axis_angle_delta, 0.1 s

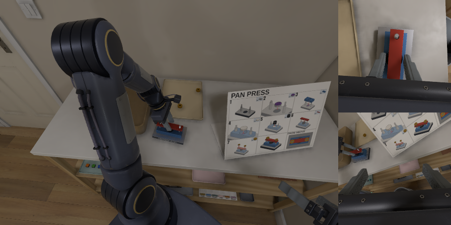R 306 -149 255, 52 56 -64, 42 -82 -38, 110. L 369 307 77, 14 -35 -93, -92 -38 0, 35. Base. Head 38 51. Camera 31 47 686, 50 39 -78, 62 -79 0

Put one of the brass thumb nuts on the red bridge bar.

right position: 0.0 0.0 0.0
left position: 0.0 0.0 1.3; rotation: 0.64 -0.41 -0.66 0.1
base: 0.0 0.0 0.0
head: -0.2 0.0
